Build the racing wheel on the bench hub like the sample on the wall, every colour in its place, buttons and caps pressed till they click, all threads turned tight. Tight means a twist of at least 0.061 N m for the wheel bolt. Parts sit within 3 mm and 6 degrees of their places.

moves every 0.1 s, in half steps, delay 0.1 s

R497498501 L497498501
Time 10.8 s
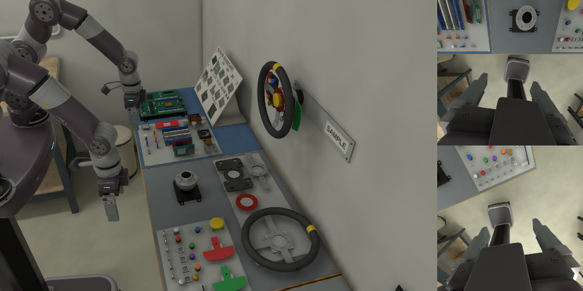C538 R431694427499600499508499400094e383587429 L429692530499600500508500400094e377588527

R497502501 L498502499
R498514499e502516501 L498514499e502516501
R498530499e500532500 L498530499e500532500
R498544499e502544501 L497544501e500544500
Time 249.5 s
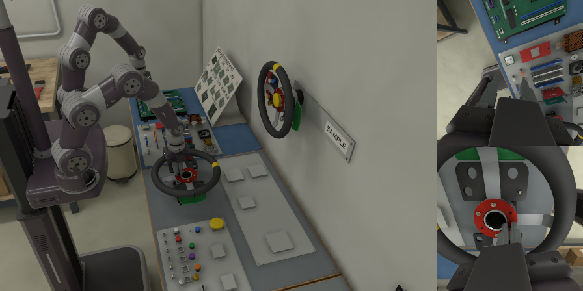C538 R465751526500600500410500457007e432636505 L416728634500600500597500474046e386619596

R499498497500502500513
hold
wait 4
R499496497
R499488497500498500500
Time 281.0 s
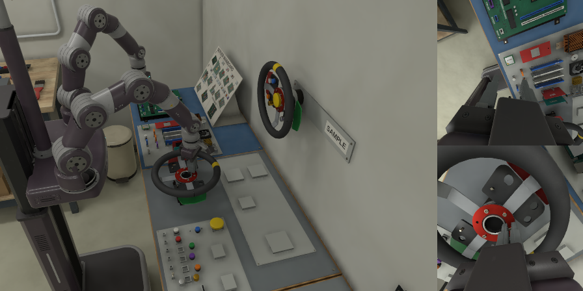C538 R480751530500600500557500582007e439642506 L416728634500600500597500474046e386619596

R498498495500624500500
R498498495499624502500
R498498495499624502500
R498498495499626502500
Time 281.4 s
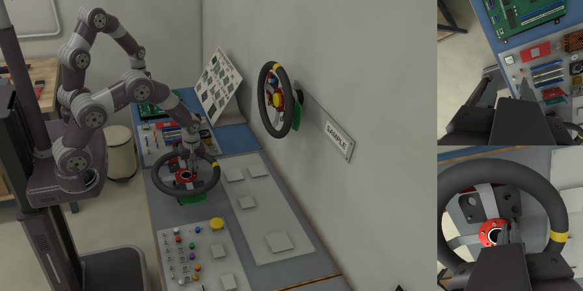C538 R480751530500600500600499506007e439642506 L416728634500600500597500474046e386619596

R498498495499624502500
R498498495501624503500
R498498495501624503500
R496498494499624502500
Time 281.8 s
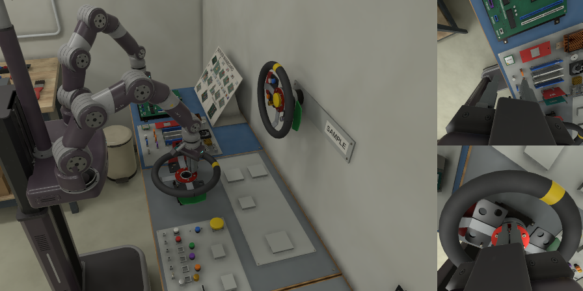C538 R480751530500600500575500434007e439642506 L416728634500600500597500474046e386619596

R496498494499624502500
R496498494499624502500
R495498496501626503500
R495498496502624501500
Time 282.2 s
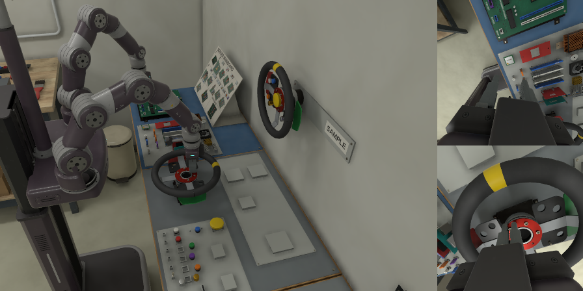C538 R480751530500600500484500401007e439642506 L416728634500600500597500474046e386619596

R497498497500624500500
R497498497499624502500
R497498497501624503500
R497498497502624501500
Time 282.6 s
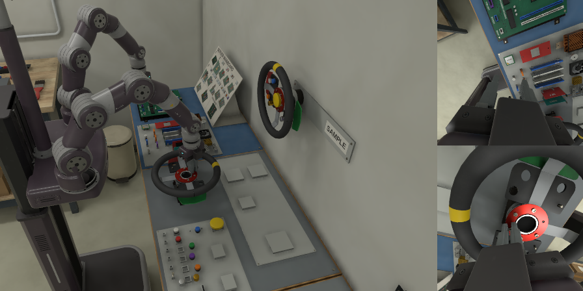C538 R480751530500600500413500451007e439642506 L416728634500600500597500474046e386619596

R497498497502624501500
R497498497499624502500
R497498497499624502500
R497498497499616502500
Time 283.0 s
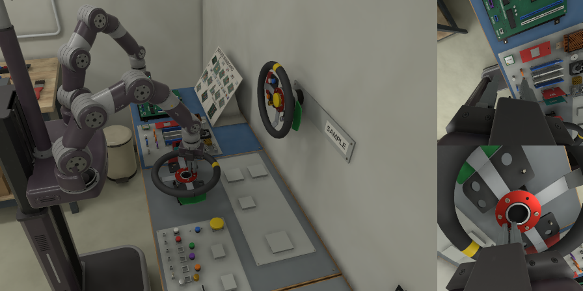C538 R480751530500600500407500538007e439642506 L416728634500600500597500474046e386619596

R497498497500574500500
R499498497500530500500
hold
hold
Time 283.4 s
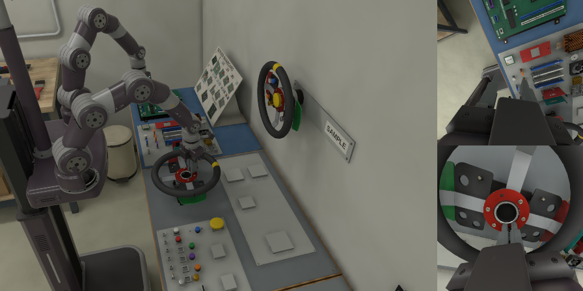C538 R480751530500600500433500574007e439642506 L416728634500600500597500474046e386619596

R499498497500450500510
R499498497501400498508
R499498497501376498500
R497498497501376498500
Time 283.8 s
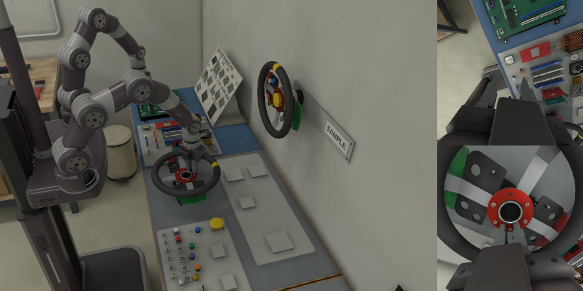C538 R480751530500600500407500537015e439642506 L416728634500600500597500474046e386619596

R499498497500376500500
R499498497500376500500
R499498497501376498500
R499498497501376498500
